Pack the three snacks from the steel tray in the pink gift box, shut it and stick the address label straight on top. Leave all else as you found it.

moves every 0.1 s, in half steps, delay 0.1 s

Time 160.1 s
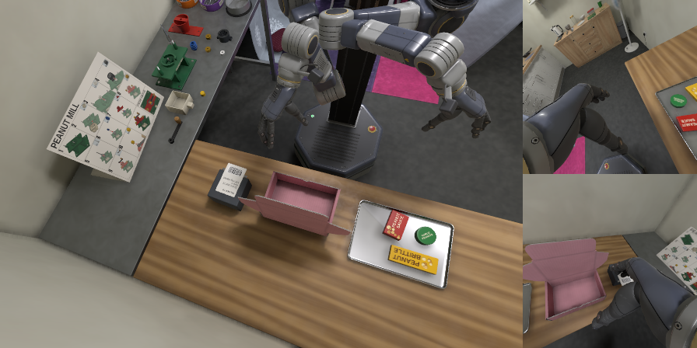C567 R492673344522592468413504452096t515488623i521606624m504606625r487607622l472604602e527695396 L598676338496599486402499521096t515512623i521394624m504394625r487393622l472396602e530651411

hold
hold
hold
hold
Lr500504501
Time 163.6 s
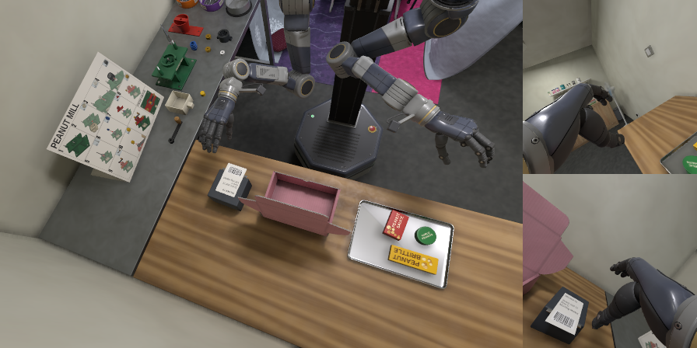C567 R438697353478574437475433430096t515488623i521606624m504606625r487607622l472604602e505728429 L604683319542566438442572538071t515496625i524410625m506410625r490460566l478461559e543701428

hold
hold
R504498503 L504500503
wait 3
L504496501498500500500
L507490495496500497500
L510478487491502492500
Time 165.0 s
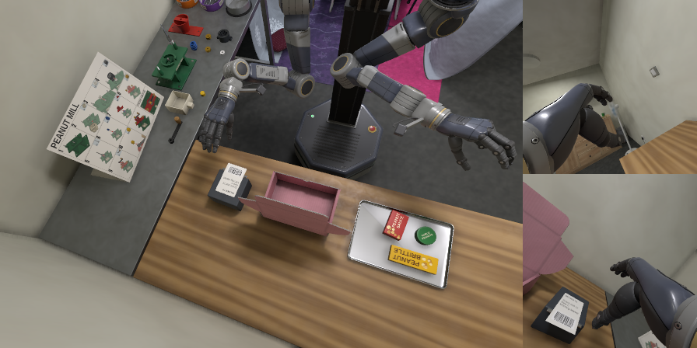C567 R438697353478574437475433430096t515488623i521606624m504606625r487607622l472604602e505728429 L608669311549547426456586526071t515496625i524410625m506410625r490460566l478461559e546706420

L509434459475514464500e551542447
L502440460478518460500e561546449
L496454459483522457500e568546454
L488472460487524453500e573544459
L484492461493528452500e580544468
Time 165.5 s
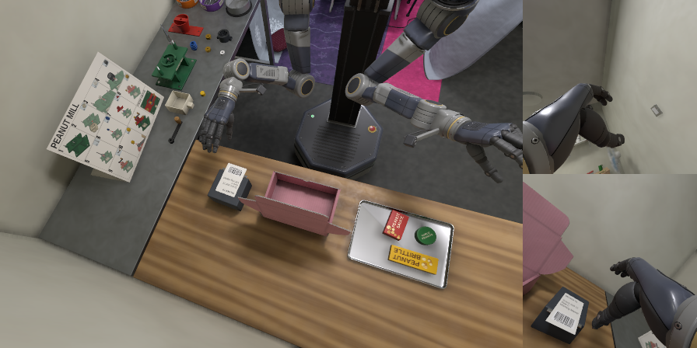C567 R438697353478574437475433430096t515488623i521606624m504606625r487607622l472604602e505728429 L608653298546513412495599511072t515496625i524410625m506410625r490460566l478461559e559716406

L482520463503530454500e584542479
L483544469509530457500e585538489
R502498502 L486570471517532460500e581534501
L491592480522532465500e573528510
L497610491527530470500e564522518
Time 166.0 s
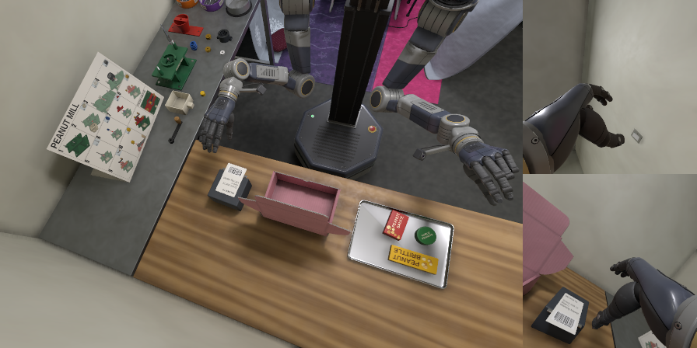C567 R438696353478574437475433430096t515488623i521606624m504606625r487607622l472604602e505728429 L602665288521506402539591514072t515496625i524410625m506410625r490460566l478461559e581727401

L502620502532530475500e557518523
L506624513535528481500e548514528
L508624524534524487500e540512531
L509616532532522491500e531510531
L508604536531520495500e524506528
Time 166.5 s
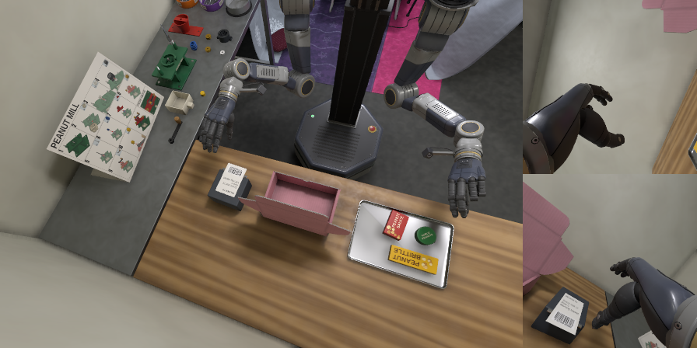C567 R438696353478574437475433430096t515488623i521606624m504606625r487607622l472604602e505728429 L602700291499534406561575526072t515496625i524410625m506410625r490460566l478461559e596732409

L506588537529516499500e516504525
L506572535522514500500e513504522
L505554529518510499500
L502534523512506500500
L500516512506504501500
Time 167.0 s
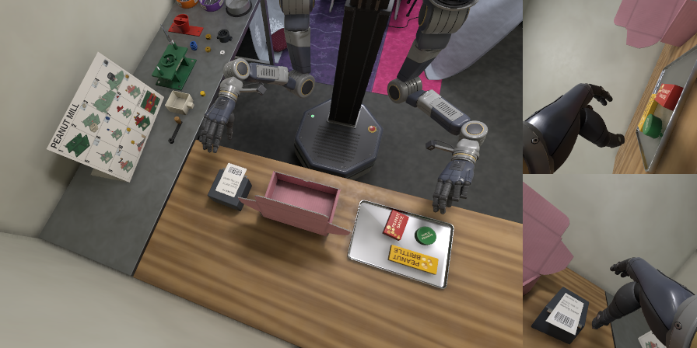C567 R438696353477574437475433430096t515488623i521606624m504606625r487607622l472604602e505728429 L604722300488554416566567534072t515496625i524410625m506410625r490460566l478461559e601733416

L501506504
hold
L500498502
hold
L500500498501504494500
L498504488501520480500
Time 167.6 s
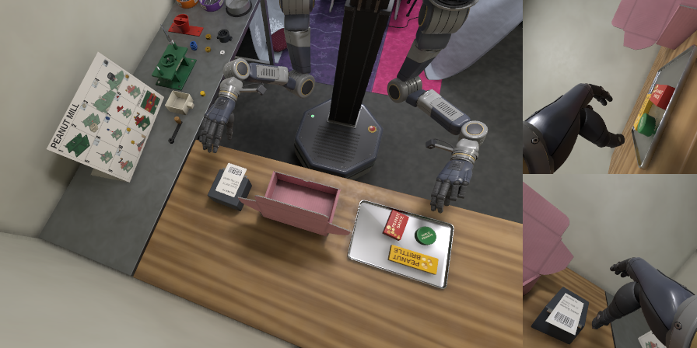C567 R438696353477574437475433430096t515488623i521606624m504606625r487607622l472604602e505728429 L604723301487555417566567534072t515496625i524410625m506410625r490460566l478461559e601733417

L493508479501534470500
L492510474502540464500
L494510475504540462500
L494508477504540462500
L492508476502540464500
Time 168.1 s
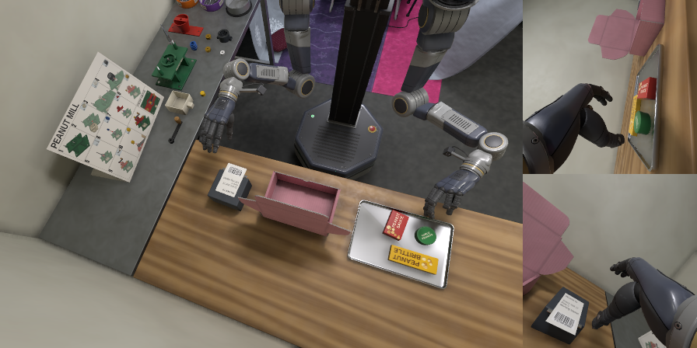C567 R438696353477574437475433430096t515488623i521606624m504606625r487607622l472604602e505728429 L602726295480561423589544511072t515496625i524410625m506410625r490460566l478461559e602729397

L492510476502540464500
L492510476502540464500
L492508476502540462500
L491506478503534468500
L496502489503518482500
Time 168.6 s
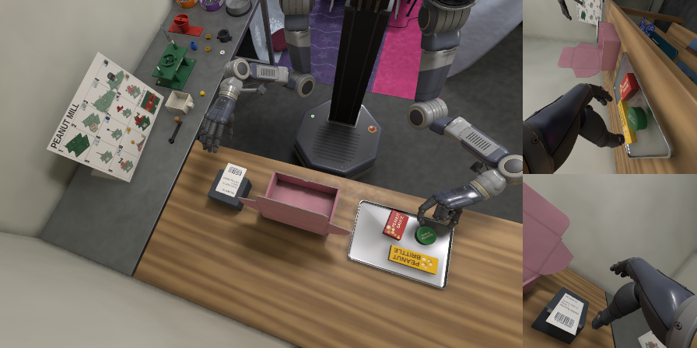C567 R438696353477574437475433430096t515488623i521606624m504606625r487607622l472604602e505728429 L599730288475570433596510474072t515496625i524410625m506410625r490460566l478461559e608719377

hold
hold
hold
hold
hold
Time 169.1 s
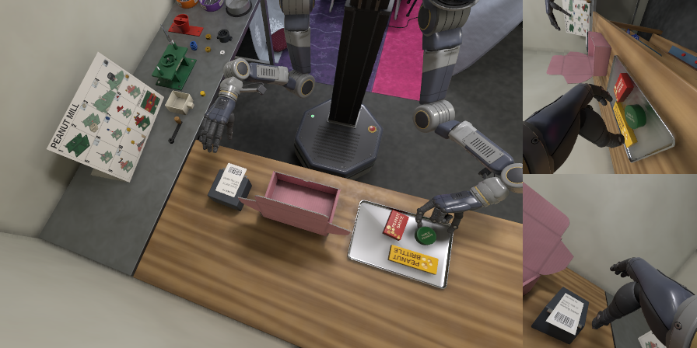C567 R438696353477574437475433430096t515488623i521606624m504606625r487607622l472604602e505728429 L598730287475572436594503466072t515496625i524410625m506410625r490460566l478461559e610716374

R498500502 L496498501
hold
hold
hold
L493528491498502500500
L491556482
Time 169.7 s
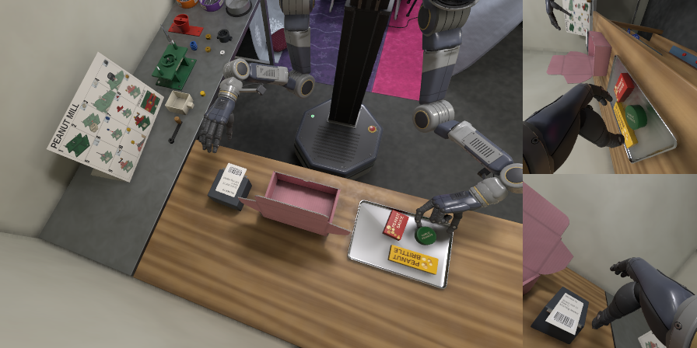C567 R438696353477574437475433430096t515488623i521606624m504606625r487607622l472604602e505728429 L598730287475572436594503467072t515496625i524410625m506410625r490460566l478461559e610716374

R500500502 L491556482
L494542487
L495530491
L497520495498500500500
L498510498
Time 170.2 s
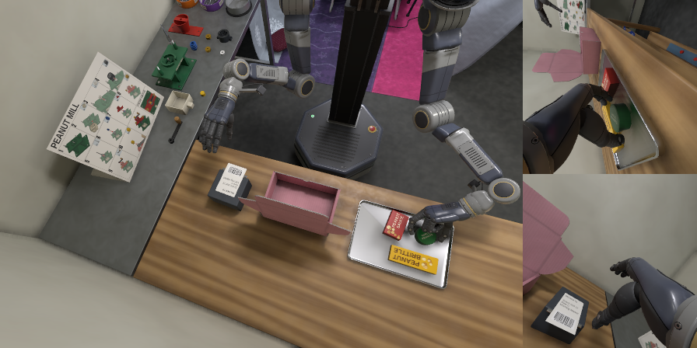C567 R438697353477574437475433430096t515488623i521606624m504606625r487607622l472604602e505728429 L596743282474572435594502466072t515496625i524410625m506410625r490460566l478461559e610716374

hold
L500498502
hold
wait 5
Lt500496500i500505500m501505500
hold
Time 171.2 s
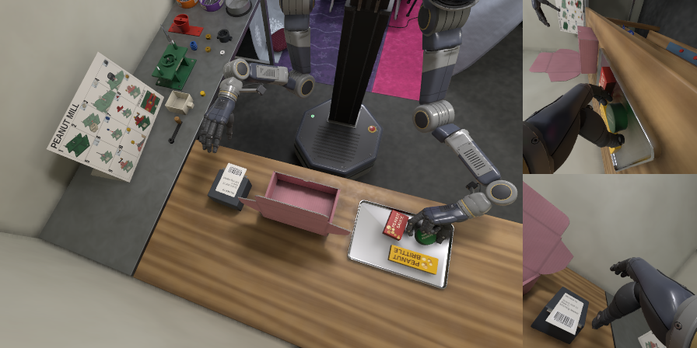C567 R438697353477574437475433430096t515488623i521606624m504606625r487607622l472604602e505728429 L596745282474572435594502466071t515496625i524410625m506410625r490460566l478461559e610716374

Li500505500m500505500
Lt500497500i500505500m500505500
Lt500496500i500505500m500505500
Li500505500m500505500
Lt500496500i500505500m500505500
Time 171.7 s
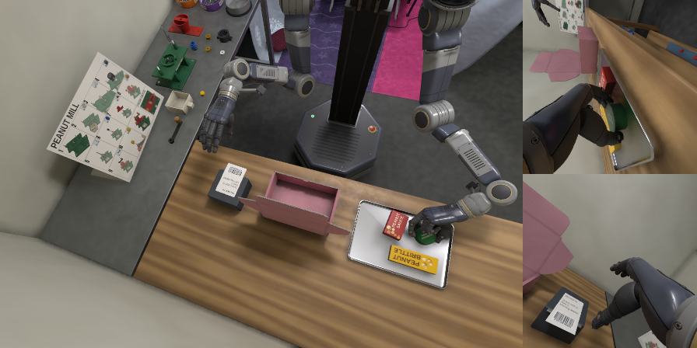C567 R438697353477574437475433430096t515488623i521606624m504606625r487607622l472604602e505728429 L596745282474572435594502466057t515491625i524418625m506419625r490460566l478461559e610716374

Lt500496500i500505500m500505500
Lt500501500i500499500m500505500
Lt500498500i500501500m500501500
Lt500491499i500504499m500502499r500500499l501500499
Lt501484498i499507499m500505498r500500497l501500497
L500490502t501484498i499507499m500506498
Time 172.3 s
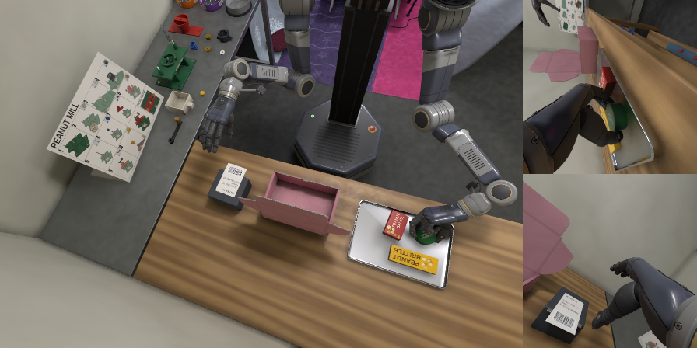C567 R438697353477574437475433430096t515488623i521606624m504606625r487607622l472604602e505728429 L596745282474572435594502466052t515489624i524421625m506423625r490460565l479460559e610716374

L500476502t501485498i499509499m500508498r500500497l501500497
L497460504r500500497l500500498
L491446507l500500498
L470440509r500500497l500500498
L439444515
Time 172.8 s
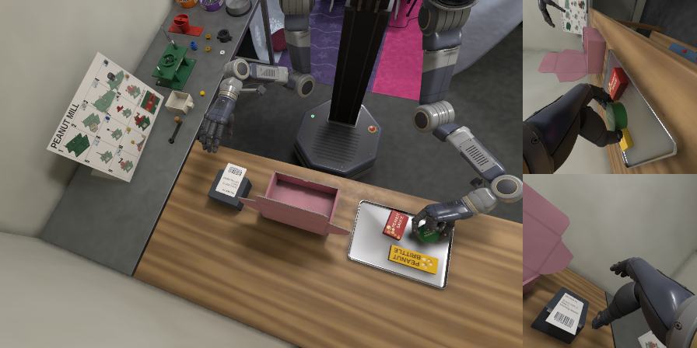C567 R438697353477574437475433430096t515488623i521606624m504606625r487607622l472604602e505728429 L594735282475572435594502466051t515488624i524422625m507423625r490460561l479460555e609715373

L418456521r500499497l500499498
L407472526
L403482527
L401486525r499499499l500499498
L401486525
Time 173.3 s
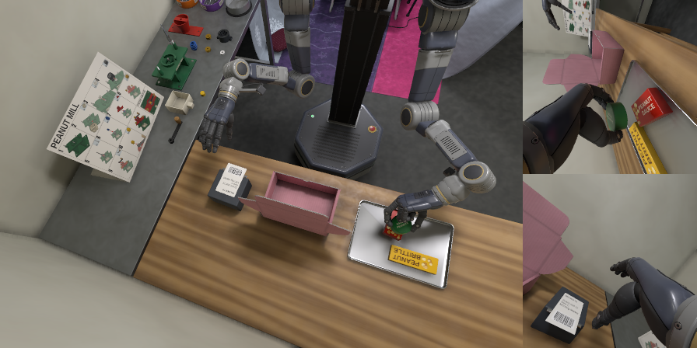C567 R438697353477574437475433430096t515488623i521606624m504606625r487607622l472604602e505728429 L570726288475572435594502466051t515488624i524422625m507423625r490459558l479459552e601719377

L403484525
L403484525t500484499r500499499
L403484525
L403486527
L403488525
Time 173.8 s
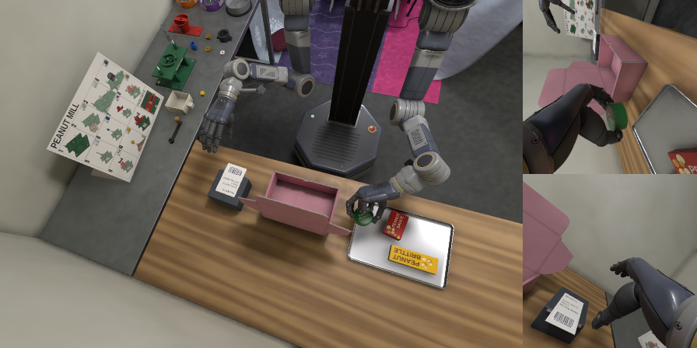C567 R438697353477574437475433430096t515488623i521606624m504606625r487607622l472604602e505728429 L542723295475572435594502466051t515488624i524422625m507423625r490458556l478459551e592721381

L403494525
L403498525
L403506525
L407516526e464494510
L430518519
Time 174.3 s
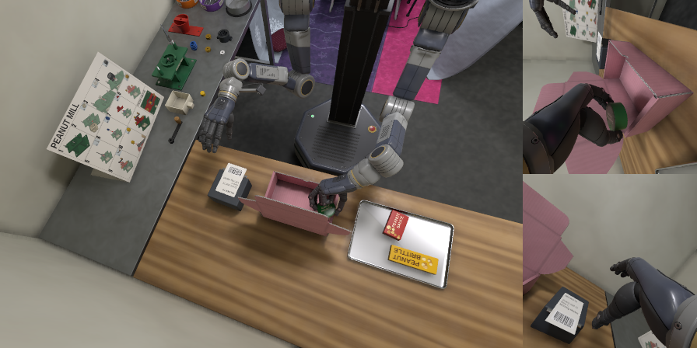C567 R438697353477574437475433430096t515488623i521606624m504606625r487607622l472604602e505728429 L515723302475572435594502466051t515488625i524422625m507423625r490458556l478459551e584720383

L470508509
L497500504
hold
hold
hold
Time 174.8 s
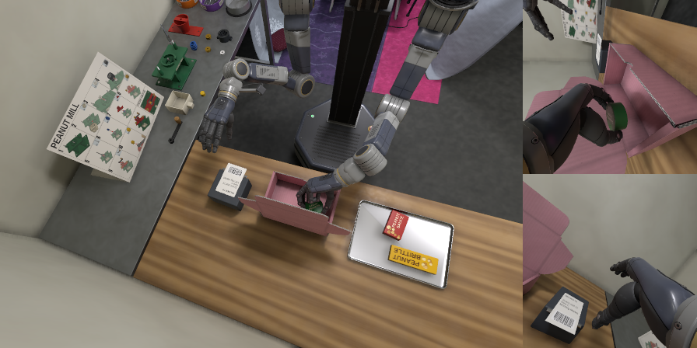C567 R438697353478574437475433430096t515488623i521606624m504606625r487607622l472604602e505728429 L508725304475572435594502466051t515488625i524422625m507423625r490458556l478459551e580719385

hold
L504500501
hold
hold
hold
L489538504
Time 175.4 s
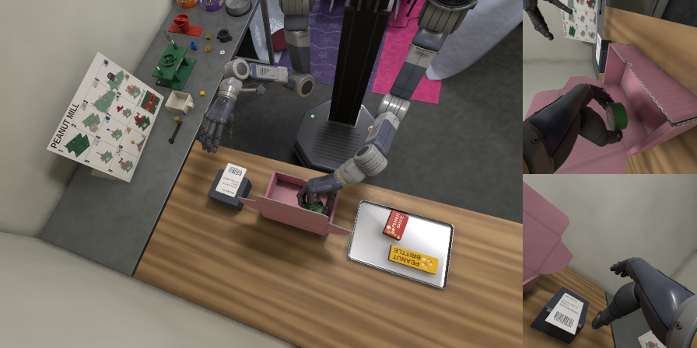C567 R438697353478574437475433430096t515488623i521606624m504606625r487607622l472604602e505728429 L508725304475572435594502466051t515488625i524422625m507423625r490458556l478459551e581719385

L479576507
L485576506
L498558502
L502542500
L502530502
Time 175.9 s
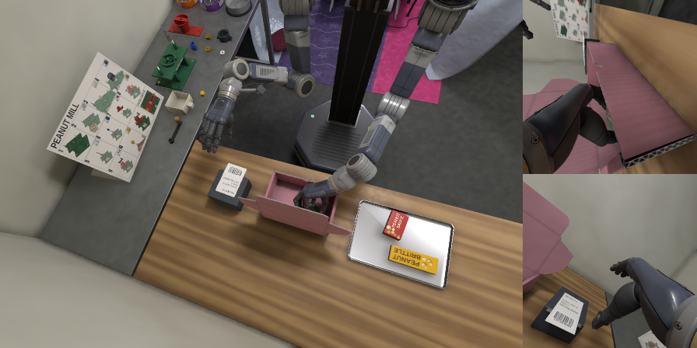C567 R438697353478574437475433430096t515488623i521606624m504606625r487607622l472604602e505728429 L505742305475572435594502466051t515488625i524422625m507423625r490458556l478459551e582722388

L502514502t502484498r500499499
hold
hold
L502498502t501488499i499506500m499506499
Lt500496500i500502500m500502500
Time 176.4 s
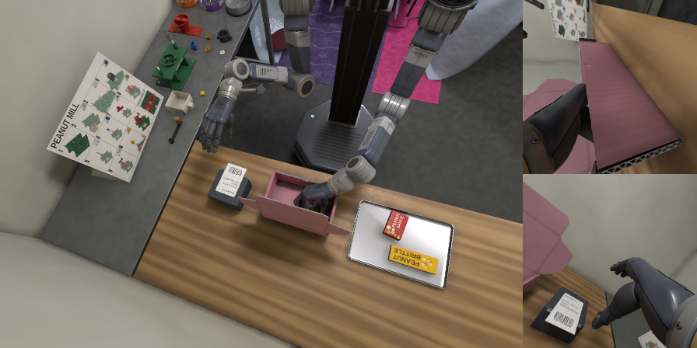C567 R438697353478574437475433430096t515488623i521606624m504606625r487607622l472604602e505728429 L505745305475572435594502466051t516488625i524422625m507423625r490457556l478459551e582722389

L501496504t500501500i500499500m500499500
L502490502t500502500i500498500m500498500
L502470502t500503500i500497500m500497500
L504448501t500504500i500496500m500496500
L512426500t500506500i500492500m500490500r500502504l500501504
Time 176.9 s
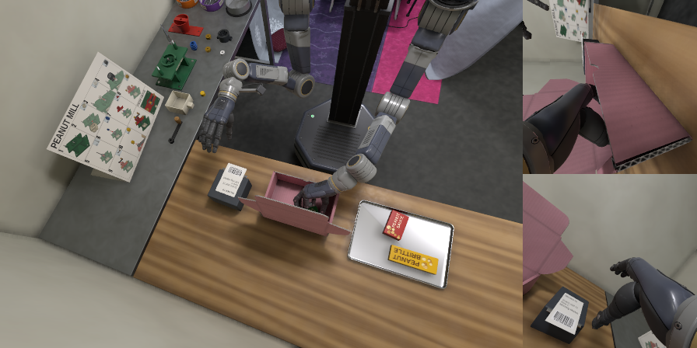C567 R438697353478574437475433430096t515488623i521606624m504606625r487607622l472604602e505728429 L505740305474572435594502465057t516491625i524418625m506420625r490457556l478459551e582722389

L527414498500502500500t499504500r500501503l500501503
L558432493500504500500r500502507l501502506
L587460490500506500500r500501504l500500503
L601482488500506500500t500499500l500500503
L605494486502506500500t500499500r500500502l500500502
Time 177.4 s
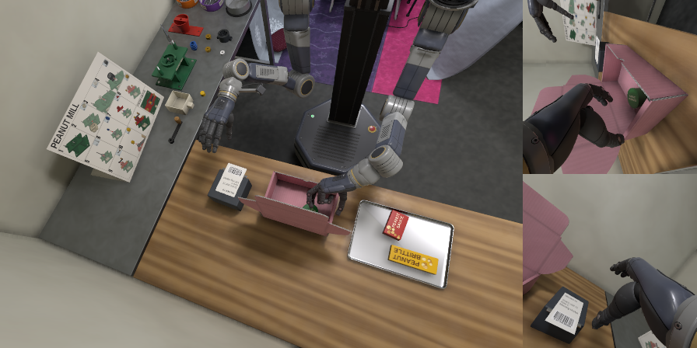C567 R438697353478574437475433430096t515488623i521606624m504606625r487607622l472604602e505728429 L520724303472571436593502462070t515496625i524411625m506411625r490460562l478460556e585720385

L605504486502508500500r500500502
L605508486500508500500r500500502e526502492
L603512486500506500500r500500502l501500501
L603514488500506500500
L603516488500506498500
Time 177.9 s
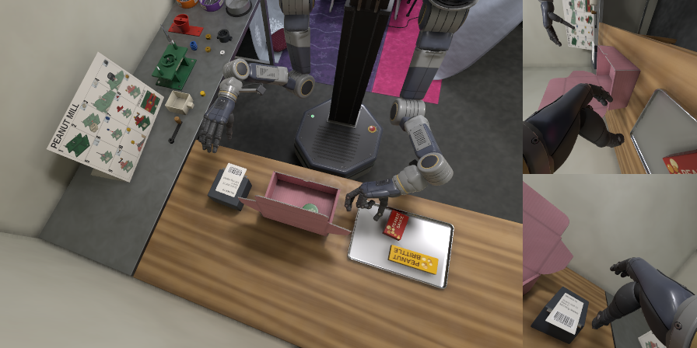C567 R438697353478574437475433430096t515488623i521606624m504606625r487607622l472604602e505728429 L549726298468571438590503456069t515495625i524411625m506411625r490460565l479460559e593722383

L603516486500506498500l500501501
L603514486500508500500
L595512489500506500500
L558508495
L518502499
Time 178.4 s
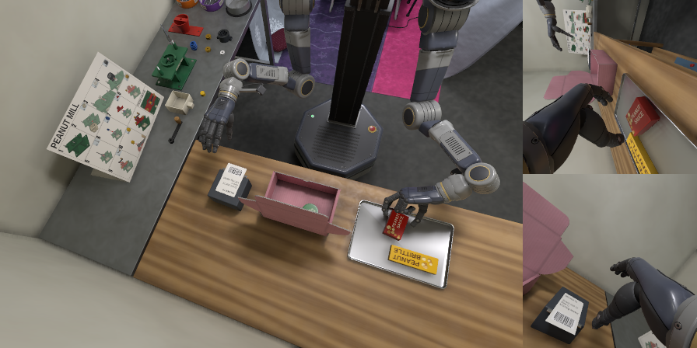C567 R438697353477574437475433430096t515488623i521606624m504606625r487607622l472604602e505728429 L576730294464571440587503451069t515495625i524411625m506411625r490460566l479461560e603720378

hold
hold
L500498502
hold
L498514498500502500500
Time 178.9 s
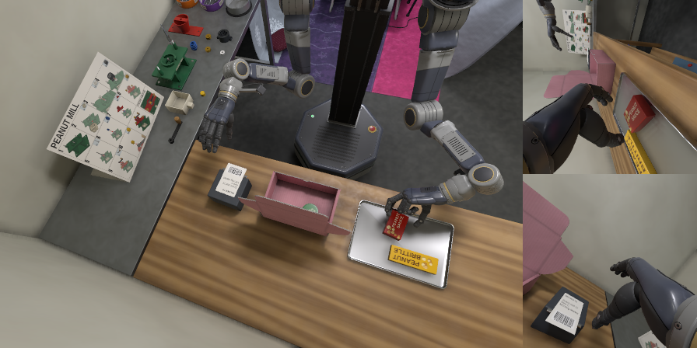C567 R438697353477574437475433430096t515488623i521606624m504606625r487607622l472604602e505728429 L577730294464572440587502451069t515495625i524411625m506411625r490460566l479461560e604719378

L492544489
L488556484
L490548486
L493534491
L497526495
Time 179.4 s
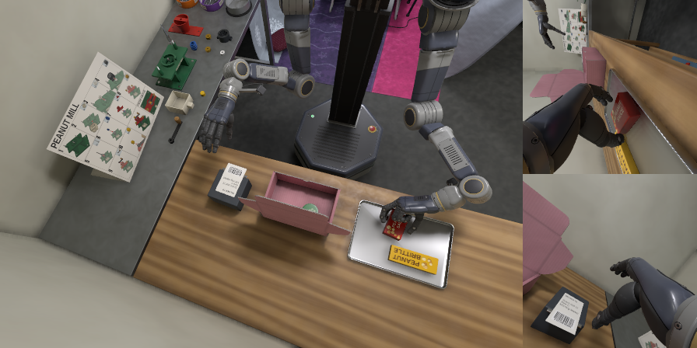C567 R438697353477574437475433430096t515488623i521606624m504606625r487607622l472604602e505728429 L575742290464572440587503450069t515495625i524411625m506411625r490460566l479461560e604719378

L498516498
L498506500
hold
hold
hold
hold
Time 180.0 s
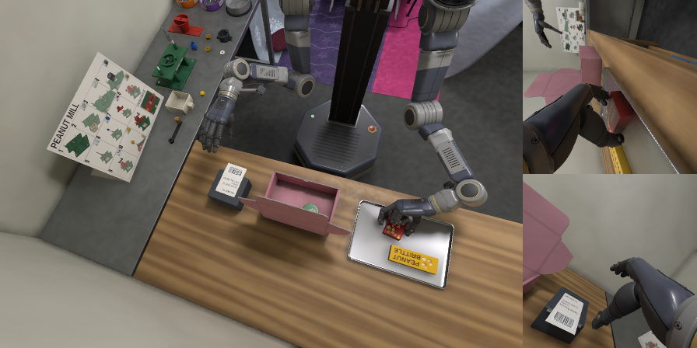C567 R438697353477574437475433430096t515488623i521606624m504606625r487607622l472604602e505728429 L574745290464572440587502450069t515495625i524411625m506411625r490460566l479461560e604719377

hold
L500498502
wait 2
Lt500496500i500505500m500505500
hold
L500498502t500496500i500505500m500505500
Lt500496500i500505500m500505500
Li500505500m500505500
Lt500496500i500505500m500505500
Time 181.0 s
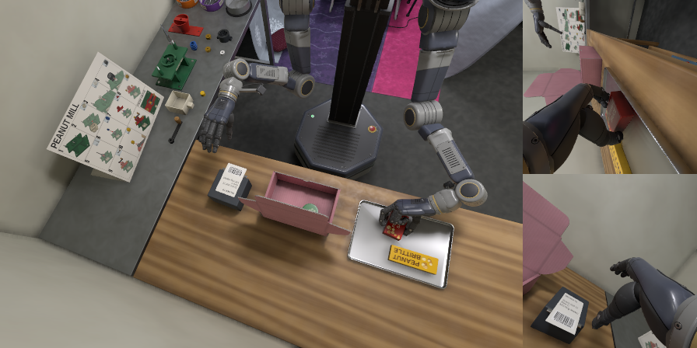C567 R438697353477574437475433430096t515488623i521606624m504606625r487607622l472604602e505728429 L574745290464572440587502450057t515490625i524418625m506418625r490460566l479461560e604719377

Lt500496500i500505500m500505500
Lt500501500i500505500m500505500
Lt500497500i500501500m500501500
Lt500490499i499503499m500503499r500500498l500499498
Lt501483498i499504499m500504498r500500497l501500497
Li499506499m500506498l501499497
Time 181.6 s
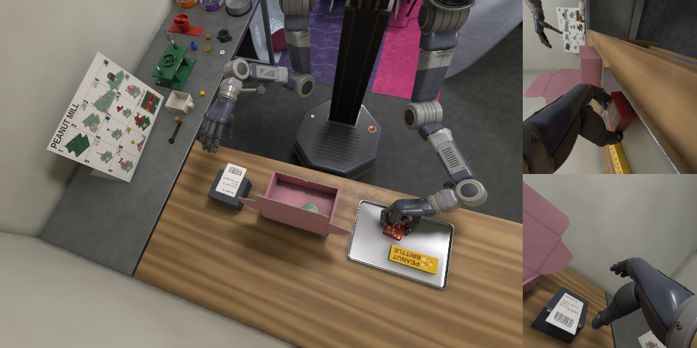C567 R438697353477574437475433430096t515488623i521606624m504606625r487607622l472604602e505728429 L574745290464572440587502450052t515489625i524422625m506422626r490460565l478461559e604719377

L500490502t501484498i500509499m500508498r500500497l501499497
L500476502r500500497
L495456503l500500498
L487436506r500500497l500500498
L464432512500502500500
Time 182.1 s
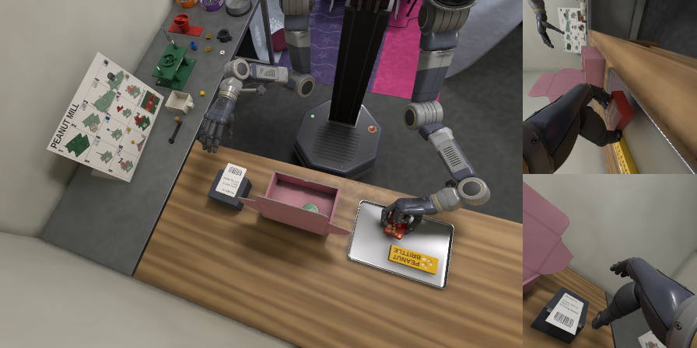C567 R438697353477574437475433430096t515488623i521606624m504606625r487607622l472604602e505728429 L574740290464572440587502450050t515487624i524422625m507422625r490460561l479460555e603719377

L432440520500504500500r500499497l500499498
L411454526500506500500
L401468527500506500500
L396476528500506500500r499499499l500499498
L398476528500506500500
